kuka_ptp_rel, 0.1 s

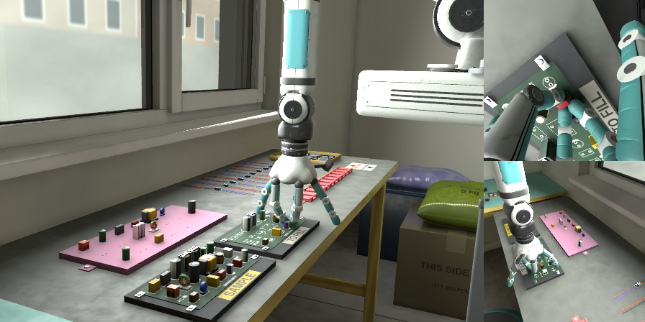R joints -21 47 133 -2 0 -84, 362 118 15, 0 0 -100, -29 96 0, 10, tips 0 -13 147, 96 -31 142, 8 11 147, -7 11 146, -89 -29 145. Torso joints 762. Camera -272 999 348, 66 -73 -18, -74 -67 3

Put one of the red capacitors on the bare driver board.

GRIP(15.8)
SET_thumb({thumb_x 0.0, thumb_y -2.2, thumb_z -0.4})
SET_index({index_x 1.2, index_y -0.1, index_z -1.1})
SET_middle({middle_x 1.2, middle_y 1.6, middle_z -0.5})
SET_little({little_x -0.9, little_y -0.5, little_z -0.5})
